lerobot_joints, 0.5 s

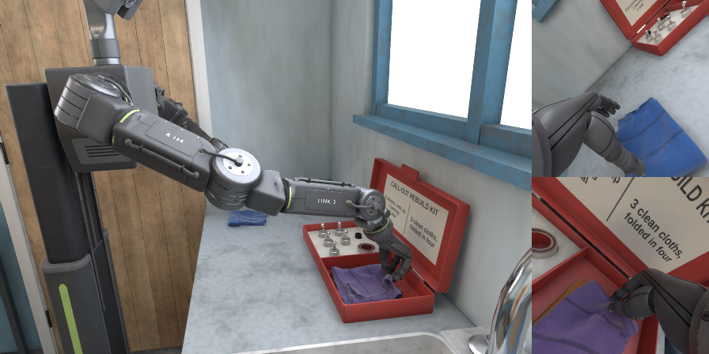R joints 58 17 -58 35 47 -48 17, 683 -225 47, -14 0 -99, 99 0 -14, 0, tips 18 36 105, 23 46 107, 3 42 106, -11 40 102, -24 41 92. L joints 11 76 -55 131 10 -55 76, 369 277 82, 0 0 -100, -100 -1 0, 81, tips 12 11 103, 18 -89 104, 3 -89 105, -11 -90 102, -23 -87 86. Torso joints 810. Base. Camera 348 -926 514, 8 96 -28, 99 -9 -5
{"right_j1.pos": 57.6, "right_j2.pos": 17.3, "right_j3.pos": -57.7, "right_j4.pos": 35.0, "right_j5.pos": 46.8, "right_j6.pos": -48.2, "right_j7.pos": 17.2, "right_grip.pos": 0, "right_thumb_x.pos": 17.5, "right_thumb_y.pos": 35.6, "right_thumb_z.pos": 105.2, "right_index_x.pos": 22.7, "right_index_y.pos": 46.1, "right_index_z.pos": 106.7, "right_middle_x.pos": 3.1, "right_middle_y.pos": 42.2, "right_middle_z.pos": 105.8, "right_ring_x.pos": -10.7, "right_ring_y.pos": 40.3, "right_ring_z.pos": 102.4, "right_little_x.pos": -23.5, "right_little_y.pos": 41.0, "right_little_z.pos": 91.9, "left_j1.pos": 11.1, "left_j2.pos": 75.7, "left_j3.pos": -54.7, "left_j4.pos": 131.1, "left_j5.pos": 10.1, "left_j6.pos": -54.6, "left_j7.pos": 76.3, "left_grip.pos": 100, "left_thumb_x.pos": 12.5, "left_thumb_y.pos": 10.5, "left_thumb_z.pos": 102.8, "left_index_x.pos": 17.6, "left_index_y.pos": -89.3, "left_index_z.pos": 104.1, "left_middle_x.pos": 3.2, "left_middle_y.pos": -89.3, "left_middle_z.pos": 105.2, "left_ring_x.pos": -10.6, "left_ring_y.pos": -90.1, "left_ring_z.pos": 102.1, "left_little_x.pos": -23.3, "left_little_y.pos": -87.0, "left_little_z.pos": 86.2, "t1.pos": 810.2, "forward.pos": 0.0, "left.pos": 0.0, "turn_left.pos": 0.0}

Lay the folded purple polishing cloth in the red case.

{"right_j1.pos": 58.2, "right_j2.pos": 16.3, "right_j3.pos": -57.3, "right_j4.pos": 32.6, "right_j5.pos": 47.4, "right_j6.pos": -47.2, "right_j7.pos": 15.7, "right_grip.pos": 37, "right_thumb_x.pos": 12.5, "right_thumb_y.pos": 18.3, "right_thumb_z.pos": 104.5, "right_index_x.pos": 17.2, "right_index_y.pos": 60.3, "right_index_z.pos": 105.3, "right_middle_x.pos": 3.2, "right_middle_y.pos": 60.1, "right_middle_z.pos": 105.2, "right_ring_x.pos": -10.2, "right_ring_y.pos": 60.0, "right_ring_z.pos": 101.6, "right_little_x.pos": -23.4, "right_little_y.pos": 62.0, "right_little_z.pos": 92.0, "left_j1.pos": 11.1, "left_j2.pos": 75.7, "left_j3.pos": -54.7, "left_j4.pos": 131.1, "left_j5.pos": 10.0, "left_j6.pos": -54.6, "left_j7.pos": 76.3, "left_grip.pos": 100, "left_thumb_x.pos": 12.5, "left_thumb_y.pos": 10.6, "left_thumb_z.pos": 102.8, "left_index_x.pos": 17.5, "left_index_y.pos": -89.4, "left_index_z.pos": 103.8, "left_middle_x.pos": 3.3, "left_middle_y.pos": -89.5, "left_middle_z.pos": 105.1, "left_ring_x.pos": -10.5, "left_ring_y.pos": -89.9, "left_ring_z.pos": 102.5, "left_little_x.pos": -23.4, "left_little_y.pos": -88.4, "left_little_z.pos": 85.9, "t1.pos": 810.2, "forward.pos": 0.1, "left.pos": -0.1, "turn_left.pos": 0.0}
